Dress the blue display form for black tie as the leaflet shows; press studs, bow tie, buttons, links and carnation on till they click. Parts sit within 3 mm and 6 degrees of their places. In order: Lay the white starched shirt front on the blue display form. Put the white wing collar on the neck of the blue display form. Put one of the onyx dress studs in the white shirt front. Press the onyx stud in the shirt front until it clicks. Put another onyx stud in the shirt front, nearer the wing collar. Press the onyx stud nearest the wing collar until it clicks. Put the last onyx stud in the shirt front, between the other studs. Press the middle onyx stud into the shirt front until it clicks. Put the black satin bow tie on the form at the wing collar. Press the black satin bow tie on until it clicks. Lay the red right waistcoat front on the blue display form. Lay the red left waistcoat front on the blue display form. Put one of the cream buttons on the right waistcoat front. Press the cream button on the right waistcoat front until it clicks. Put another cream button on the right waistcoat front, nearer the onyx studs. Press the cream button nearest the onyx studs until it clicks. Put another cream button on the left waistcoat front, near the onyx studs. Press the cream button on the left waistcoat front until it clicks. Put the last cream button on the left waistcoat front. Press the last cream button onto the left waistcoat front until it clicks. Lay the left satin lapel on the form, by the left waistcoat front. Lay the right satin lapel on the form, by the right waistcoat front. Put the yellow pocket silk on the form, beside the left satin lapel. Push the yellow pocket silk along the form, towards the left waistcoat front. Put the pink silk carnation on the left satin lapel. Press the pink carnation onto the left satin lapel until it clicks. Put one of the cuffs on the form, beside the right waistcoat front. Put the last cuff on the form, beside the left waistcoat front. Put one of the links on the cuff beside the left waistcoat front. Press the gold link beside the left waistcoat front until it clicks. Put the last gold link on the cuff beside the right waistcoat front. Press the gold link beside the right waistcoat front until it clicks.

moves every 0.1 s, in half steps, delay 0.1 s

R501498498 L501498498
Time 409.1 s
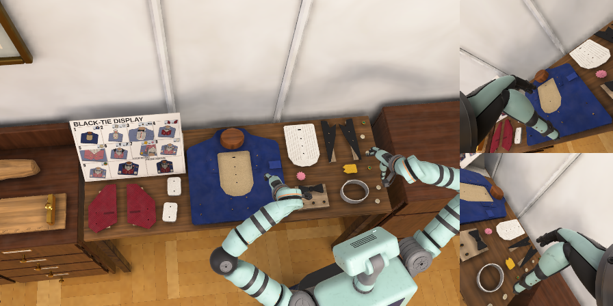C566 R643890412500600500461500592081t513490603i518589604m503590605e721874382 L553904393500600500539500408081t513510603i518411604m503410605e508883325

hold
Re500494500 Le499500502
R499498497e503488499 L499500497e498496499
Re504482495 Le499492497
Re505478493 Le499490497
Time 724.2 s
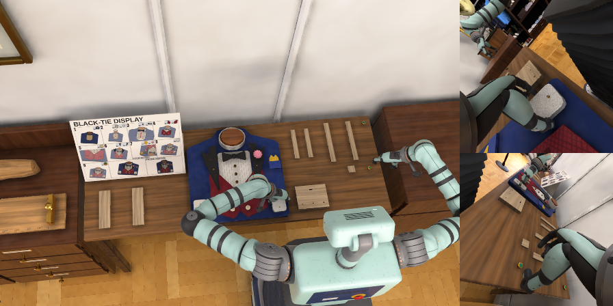C566 R670948438497600500404497528031t513510592i513569594m506536563e727912368 L565966403502600500401502489038t513496604i513427605m506463553e481911363

R479510528504520502500t500506499i501491499 L498496498t500503500m500500505
R483520520502514502500t500503500 L498482498t500502500m500501506
R488534515502508502500 L494470497m500500505
R493548507 L474468501500490500500m500500504
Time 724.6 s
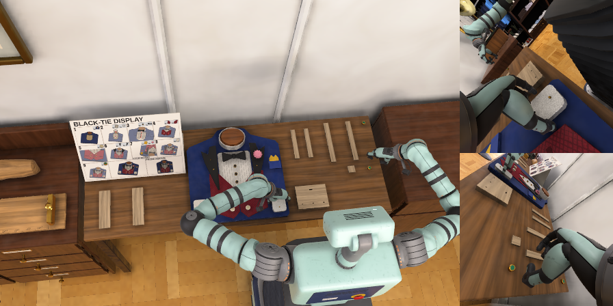C566 R666952443496600501408495540018t513517590i514560591m506536563e723917372 L565964403502600500401502489044t513499604i513422605m506463557e480910363

R498554502t500501500 L451468504500480502500m499500503
R500550498t500502500 L433468506500472502500
R500542496t501503500 L421466507500468500500
R498532496t500501499i500498499m500500499 L414464508500466500500
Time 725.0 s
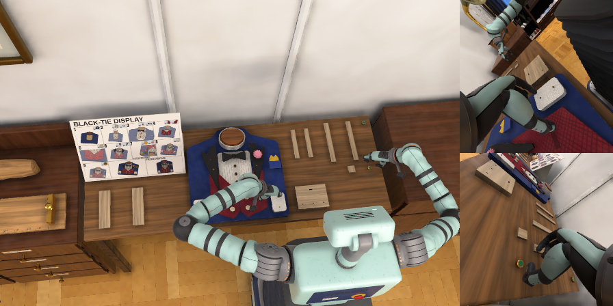C566 R665965445495600502409494541016t513519591i514559591m506536563e720923371 L553957404501600500404501473044t513499604i513422605m505464562e475902356

R498522498t500501500i500499500m500501500 L412462508500466502500
R500512498i500500501 L412464510500466502500
Ri500501500 L416464510500466500500
R500498500i500501500 L423466507500468500500
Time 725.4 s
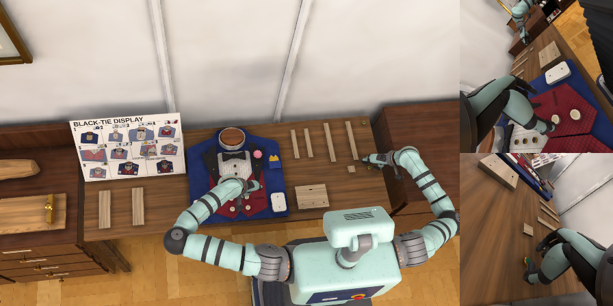C566 R665970445495600502409494541015t514520591i514558592m506537562e719926370 L534949407501600500414501448044t513499604i513422605m505464562e469889342

L429468505500472502500
L435472506500476502500
L441476507500478502500
L451478504500480502500
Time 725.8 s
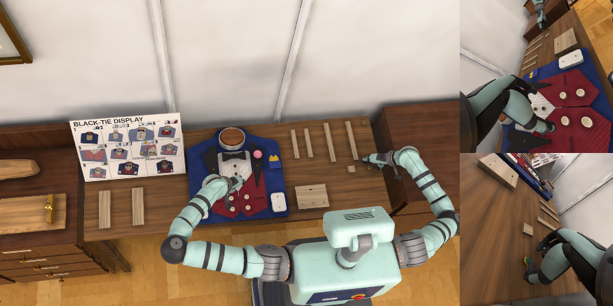C566 R665970445495600502409495541015t514520591i514559591m506537563e719927370 L520944408501600500425500433044t513499604i513422605m505464562e468878333

L459480503500482502500
L469484502500486500500
L478488501500492500500
L486492498500496500500
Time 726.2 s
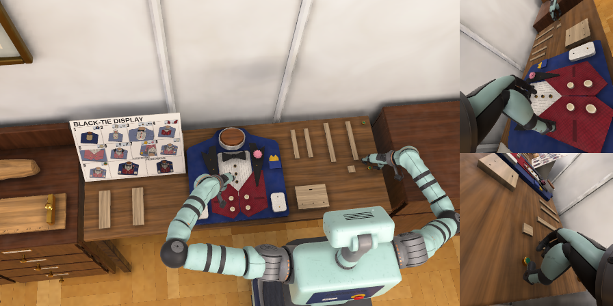C566 R665970445495600502409495541015t514520591i514559591m506537563e719927370 L510940409500600500436500423044t513499604i513422605m505464562e469872329

hold
L498496498
hold
hold
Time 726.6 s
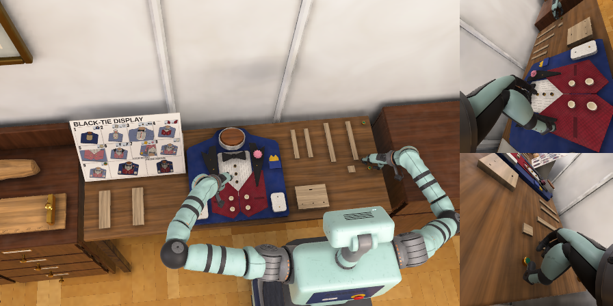C566 R665970445495600502409495541015t514520591i514559591m506537563e719927370 L508939409500600500437500423044t513499604i513422605m505464562e469871328

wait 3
R502498498 L502498498
hold
hold
L502496498
hold
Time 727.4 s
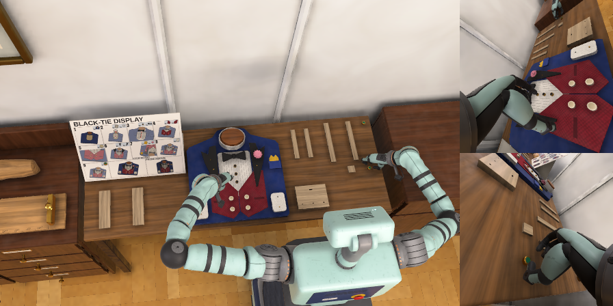C566 R665970445495600502409495541015t514520591i514559591m506537563e719927370 L509939409500600500437500423044t513499604i513422605m505464562e469871328

R502498496
R502506496
R502514496500502500500
R502516498
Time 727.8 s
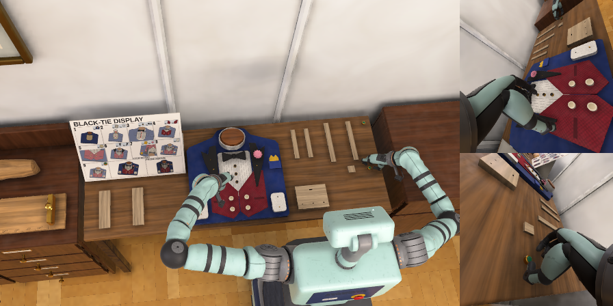C566 R666971445495600502409495541015t514520591i514559591m506537563e719927370 L509939410500600500436500423044t513499604i513422605m505464562e469871328

R502514498
R500512498
R500508498
hold
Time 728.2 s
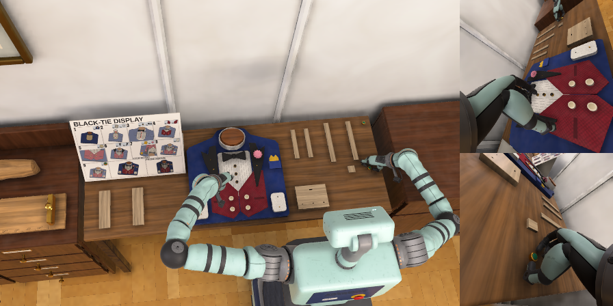C566 R666974445495600502409495541015t514520591i514559591m506537563e718929369 L509939410500600500436500423044t513499604i513422605m505464562e469871328

R500500498
hold
hold
Rt501500500 L500498498
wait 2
Rt501503500i500497500
Rt501505500i501495500
hold
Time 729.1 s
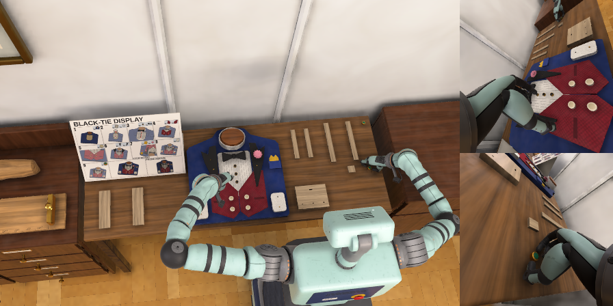C566 R666975445495600502409495541014t514521590i514558591m506537563e718929369 L509939410500600500436500423044t513499604i513422605m505464562e469871328

Rt500503500i500495500
Ri500495500
Rt500501500i500495500
Rt500502500i500497500
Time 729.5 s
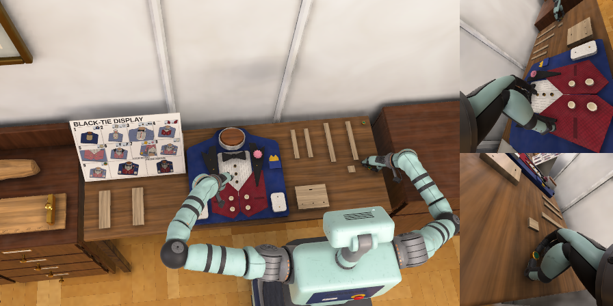C566 R666975445495600502409495541007t515525590i515552592m506537563e718929369 L509939409500600500436500423044t513499604i513422605m505464562e469871328

Rt500500499i500499499m500500499
Rt500502499i501497498m500500497
hold
Rt501504499i501496499m500500497
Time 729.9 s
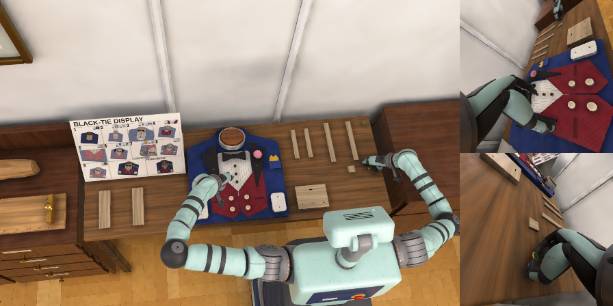C566 R666975445495600502409495541006t515525590i515551591m506537562e718929369 L509939409500600500436500423044t513499604i513422605m505464562e469871328

Rt500504499m500500497
R500494498
R500484498m500500497
R498472498i500496498
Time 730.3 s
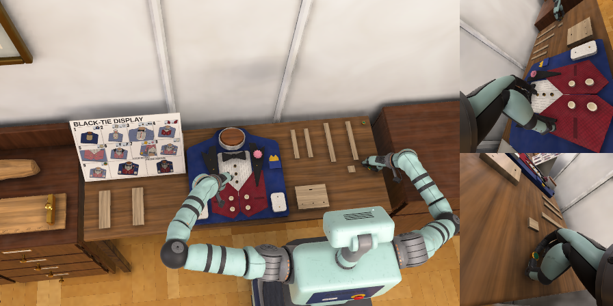C566 R666975445495600502409495541006t515526590i516550592m506537558e718929369 L509939410500600500436500423044t513499604i513422605m505464562e469871328

R487464490500496500500
R472458482500492500500m500500498
R456452479500490500500
R443450473500488500500e496492518
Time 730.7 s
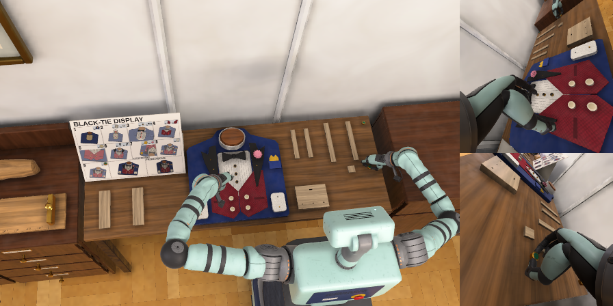C566 R663968443495600502408495539005t514526590i515550592m506537556e719926370 L509939410500600500436500423044t513499604i513422605m505464562e469871328

R428464463500484500500
R415480457500480502500
R409490455498478502500
R409496455498478500500
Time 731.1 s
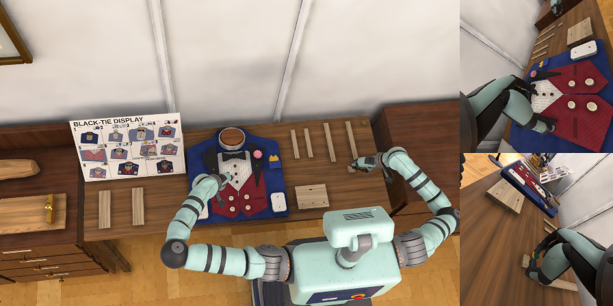C566 R647961436495600502404495528005t514526590i515550592m506537554e717925374 L509939410500600500436500423044t513499604i513422605m505464562e469871328

R409496457500480500500
R409496457500480502500e452524530
R409496455500478502500e448526530
R411498453500478502500e444522533
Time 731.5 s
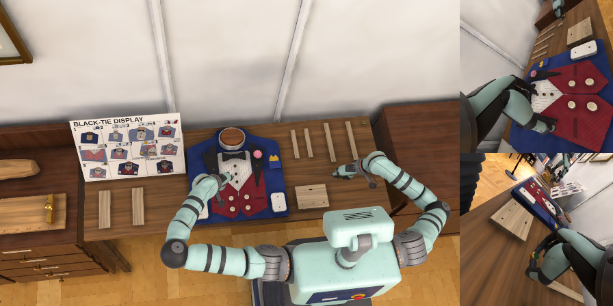C566 R626960426496600501401495512005t514526590i515550592m506537554e709929381 L509939410500600500436500423044t513499604i513422605m505464562e469871328

R411498455500480502500e439520535
R409496455500480502500e433518534
R411496455500480500500e430514532
R411496455500480500500e426512529
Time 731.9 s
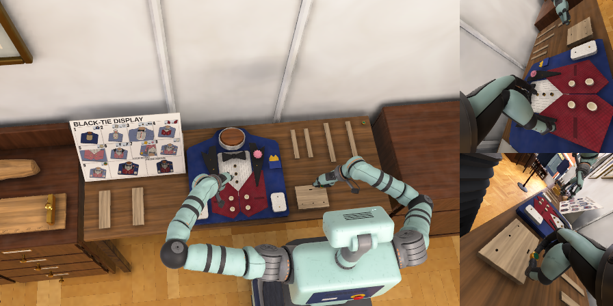C566 R609960418495600500400495498005t514526590i515550592m506537554e695933389 L509939409500600500436500423044t513499604i513422605m505464562e469871328

R414496457500480502500e424510527
R418498458500480502500e427508521
R426498461500482502500e429506518
R434496466502486502500t502504499e436504512
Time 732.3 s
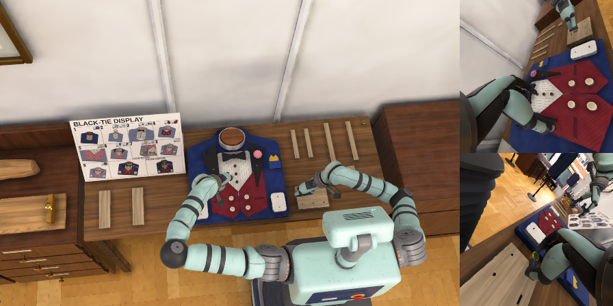C566 R586960407496600499402495480005t514526590i515550592m506537554e678935395 L509939409500600500436500423044t513499604i513422605m505464562e469871328

R441498469502488502500e441504507
R449500474500488500500e445502503
R456502477500490500500
R464502480500492502500
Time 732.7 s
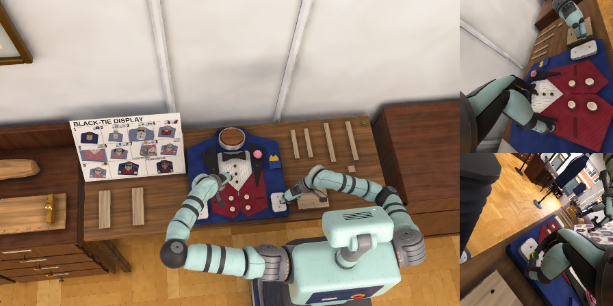C566 R573961400496600499405496470005t516526591i515550592m506537554e665936397 L509939409500600500436500423044t513499604i513422605m505464562e469871328

R474502485500492502500
R481500490
R491498493
R498498496
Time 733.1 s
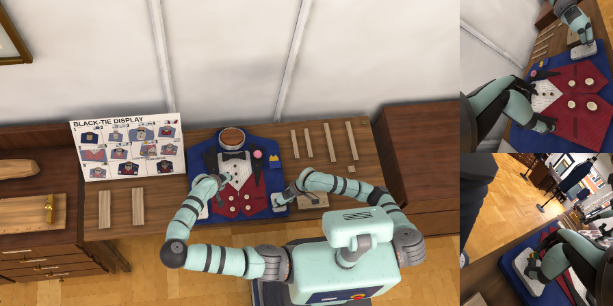C566 R566962397496600498406495465005t516526591i515550592m506537554e658936397 L509939409500600500436500423044t513499604i513422605m505464562e469871328

R500496496500498500500
hold
hold
R502498500
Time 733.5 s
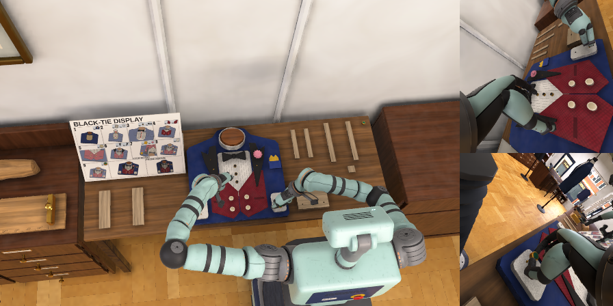C566 R565962397496600498407495464005t516526591i515550592m506537554e658936397 L509939409500600500436500423044t513499604i513422605m505464562e469871328

hold
Rt499504498
hold
hold
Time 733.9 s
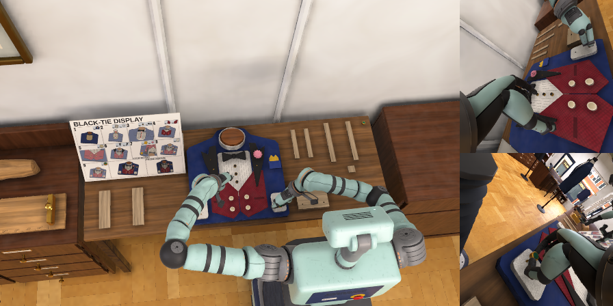C566 R565962397496600498407495464005t516526590i515550592m506537554e658936397 L509939409500600500436500423044t513499604i513422605m505464562e469871328

hold
hold
R504498498
hold
R502496498
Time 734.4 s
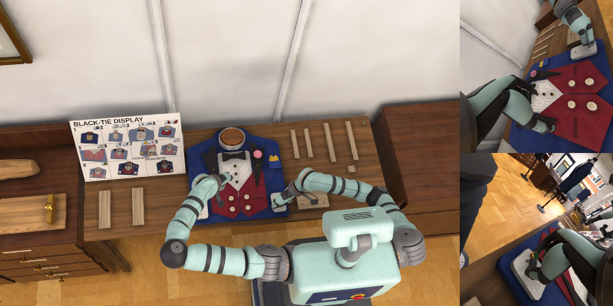C566 R565962397496600498407495464005t515526590i515550592m506537554e658936397 L509939409500600500436500423044t513499604i513422605m505464562e469871328

hold
hold
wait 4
R500506500
R500514502500500498500
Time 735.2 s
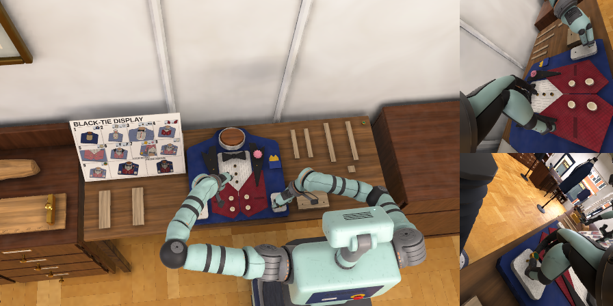C566 R565962397496600498407495464005t515526590i515550592m506537554e658936397 L509939409500600500436500423044t513499604i513422605m505464562e469871328

R502514500
R502510498500500498500
R502506498
R502504498
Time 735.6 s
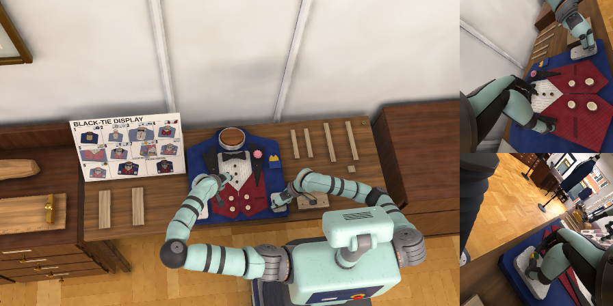C566 R565966397497600498407497464005t515526590i515550592m506537554e657937397 L509939409500600500436500423044t513499604i513422605m505464562e469871328

R502504498
R502502498
hold
R502498498
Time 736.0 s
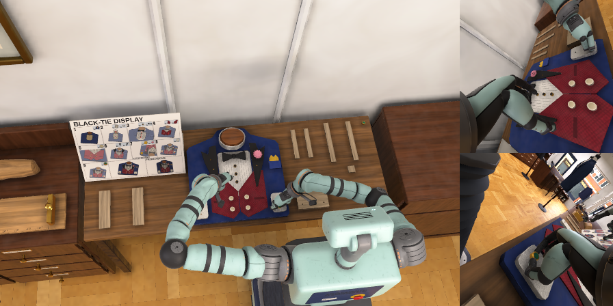C566 R565967397497600498407497464005t515526590i515550592m506537554e657937396 L509939409500600500436500423044t513499604i513422605m505464562e469871328

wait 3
Rt500502499i500498499
Rt501500500i500499500
Rt500499500i500501500
Rt500498500i500502500
Rt499497500i500502499
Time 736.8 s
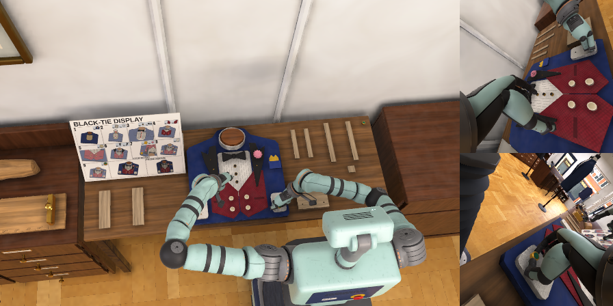C566 R565967397497600498407497464006t515525590i515551592m506537554e657937396 L509939409500600500436500423044t513499604i513422605m505464562e469871328

Rt499497501i499503500
Rt499495500i499507500m500500503
Rt499497500i499506500m500500505
Rt500499500m500500505
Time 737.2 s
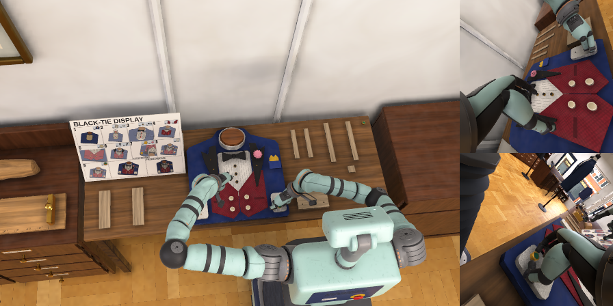C566 R565967397497600498407497464013t514521591i514556592m506537556e657937396 L509939409500600500436500423044t513499604i513422605m505464562e469871328

Rm500500505
R502494498
R502488498
R502482498
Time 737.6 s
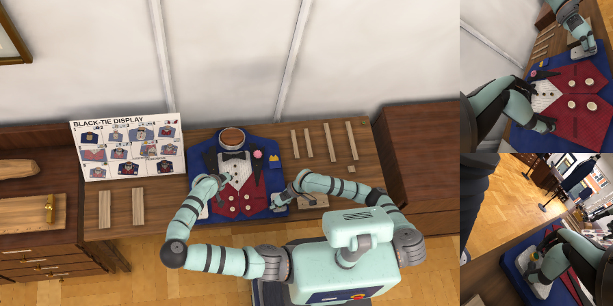C566 R565966397497600498407497464015t514520591i514559591m506537561e657937396 L509939409500600500436500423044t513499604i513422605m505464562e469871328

R502482498
R497484496
R487488492m500500501
R481492490
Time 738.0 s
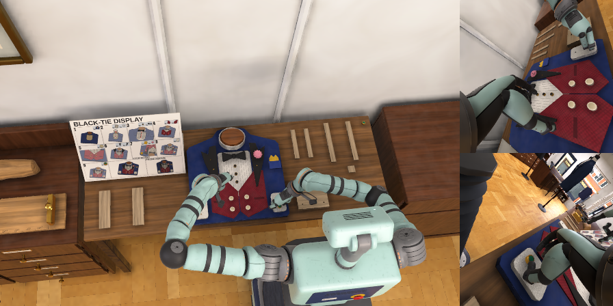C566 R564963397497600498407497464015t514520591i514559591m506537562e657936398 L509939409500600500436500423044t513499604i513422605m505464562e469871328

R483496492
R489500493
R497506496
R502510498
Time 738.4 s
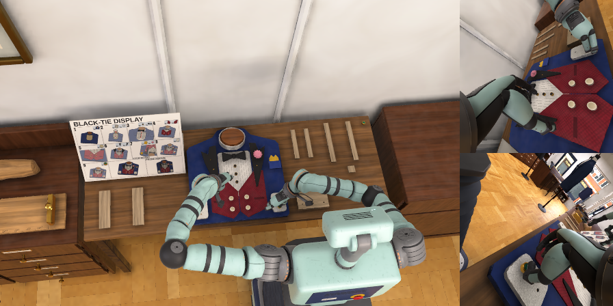C566 R561963396497600498407497464015t514520591i514559591m506537563e653935398 L508939409500600500436500423044t513499604i513422605m505464562e469871328

R502510498
R502512498
R502514498t500499501
R502516498
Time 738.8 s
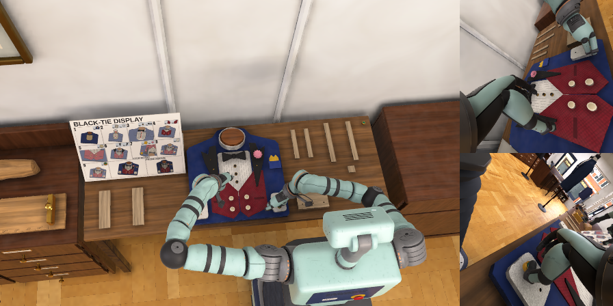C566 R561965396497600498407497464014t514521589i514559591m506537563e653936397 L509939409500600500436500423044t513499604i513422605m505464562e469871328

R500516498
R500516498t500498503
R500516498498500502500t500497504
Rt501497505
Rt501496505
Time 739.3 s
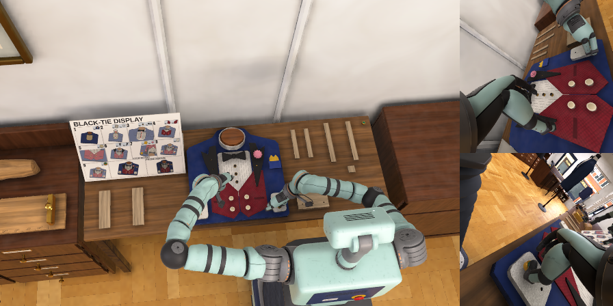C566 R561965396497600498407497464013t514522588i514559591m506537563e653936397 L509939409500600500436500423044t513499604i513422605m505464562e469871328

Rt501496506
R500508498
R500494498t501495506
R506482503498502502500e504500500
R515468510500506502500t500496504
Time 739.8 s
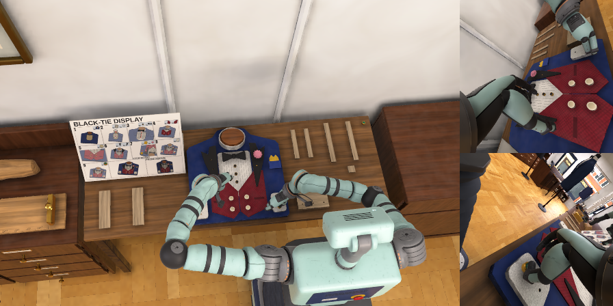C566 R560964396498600498407497465015t515520592i514559591m506537563e653935397 L508939409500600500436500423044t513499604i513422605m505464562e469871328

R526468519500512502500t499500500
R535480526500518500500t499502497
R535490528500518500500t500503496
R529496526500516500500
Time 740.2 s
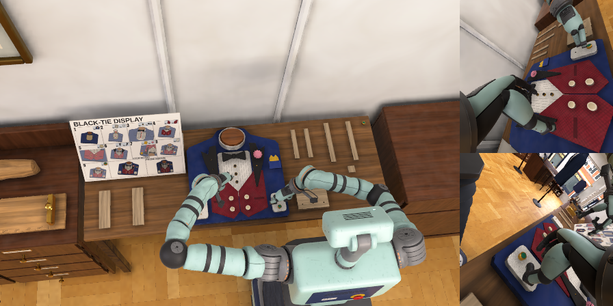C566 R566959401497600498403497475017t514519592i514559591m506537563e658934399 L509939409500600500436500423044t513499604i513422605m505464562e469871328

R524498521500514500500t500501499
R520498517500512500500
R515496510
R508496503500502500500
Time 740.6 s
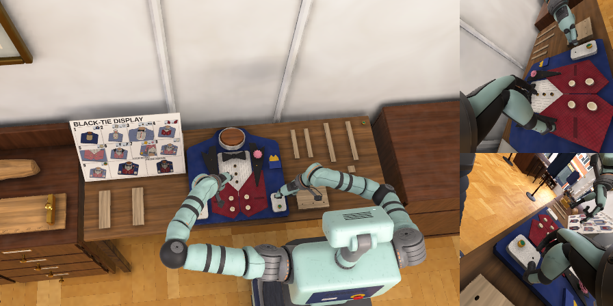C566 R570959405497600498401496484015t514520590i514559591m506537563e664934399 L509939410500600500436500423044t513499604i513422605m505464562e469871328

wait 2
Rt500500501i500501502
Rt501495507i499507509
Rt500484513i498518513
Rt501475512i499524510
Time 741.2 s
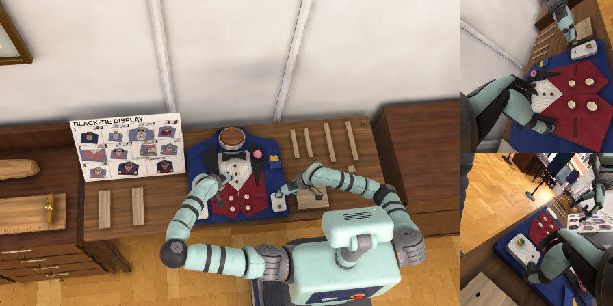C566 R571959406497600498401497485017t514519592i514561595m506537563e664934399 L509939409500600500436500423044t513499604i513422605m505464562e469871328

Rt500474506i500520504
Rt498483501
Ri501506499
hold
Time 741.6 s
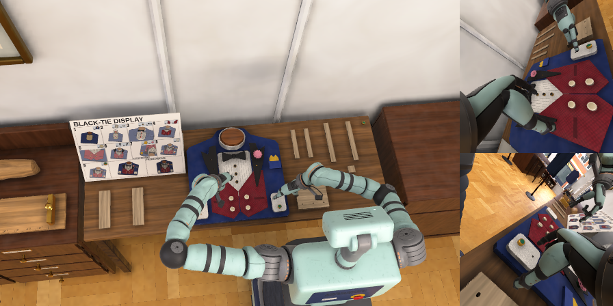C566 R571959406497600498401497485057t514492604i513586604m506537563e664934399 L509939409500600500436500423044t513499604i513422605m505464562e469871328

hold
R515498510500506500500t500505501i500496501
R528498521500514500500t500511501i500487501
R538500533500520500500t500515501i500483501
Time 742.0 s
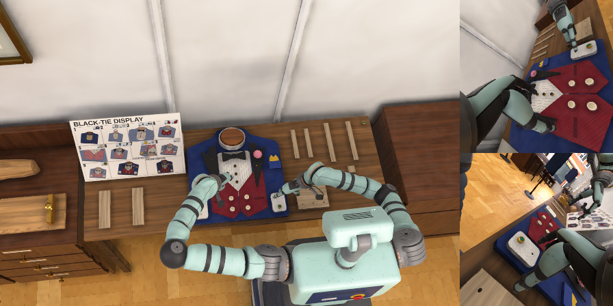C566 R573959408497600498401497488057t513492604i513586604m506537563e665934399 L509939409500600500436500423044t513499604i513422605m505464562e469871328

R547502542500526500500t500513500i500486500e537508490
R555502549502530500500t500511500i500487500e544508487
R562500556502534500500t500512500i500487500e546502487
R563500558500536500500t500513500i500488500
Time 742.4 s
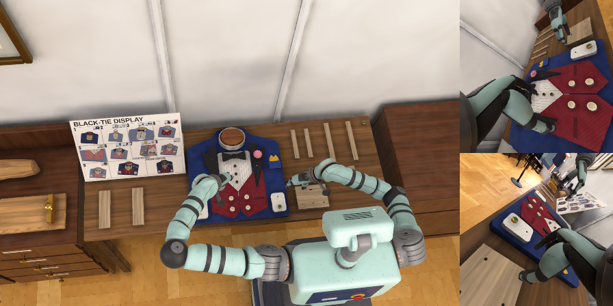C566 R582960416496600499400497505034t513507605i513570605m506537563e674935397 L509939409500600500436500423044t513499604i513422605m505464562e469871328

R565502558500536500500t500511500i500495500
R565502560502536500500i500496500
R563502560500536498500t500501500i500496500m500500499
R563502558500536498500t499500500i500499500m499500500
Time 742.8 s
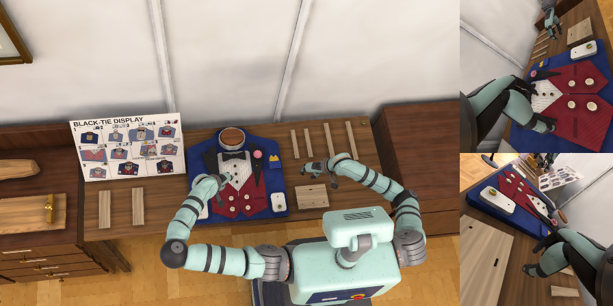C566 R597961432496600500407496536016t513520605i513559605m506537563e684935394 L509939409500600500436500423044t513499604i513422605m505464562e469871328

R565502558502536500500t500502500i500499500
R565502558502536500500t500502500i500501500
R565502560502536498500i499500500e517500490
R565502560500536498500
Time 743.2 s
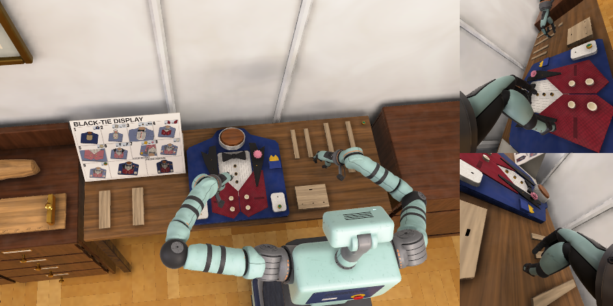C566 R612962445497600501420497560014t513521605i513558605m505537562e691933392 L509939409500600500436500423044t513499604i513422605m505464562e469871328

R563502558500536500500
R563502558502536500500
R565502560502536498500
R563502560502536498500
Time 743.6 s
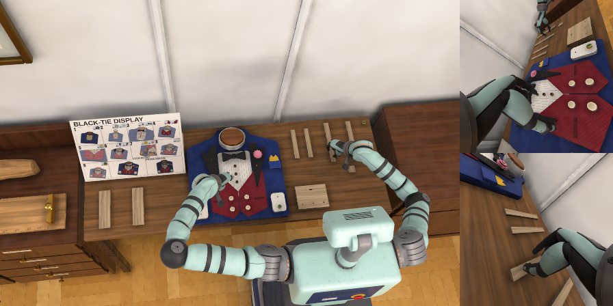C566 R626963459497600502439497580014t513521605i513558605m505537562e694932390 L509939410500600500436500423044t513499604i513422605m505464562e469871328

R563500560502536498500
R563500558500536498500
R563502558500536500500
R563502560502536500500
